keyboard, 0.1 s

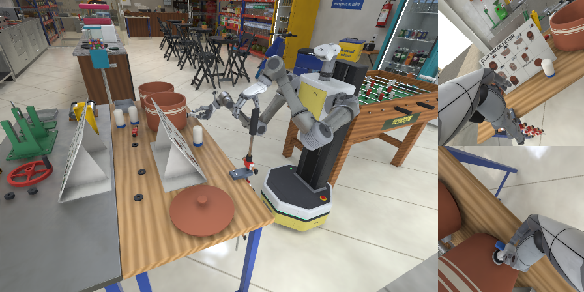R -142 633 1361, -92 0 -40, -9 97 21, 9, tips 16 32 134, 17 66 136, 7 49 68, -12 47 60. L 146 427 955, 0 100 0, 92 0 38, 104, tips 9 10 133, 25 -112 135, 6 -113 135, -11 -113 131. Base. Camera 1481, 2 54 84, 100 -4 0

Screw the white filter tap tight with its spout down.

R> x9 thumb -2 -17 8 index -3 17 10
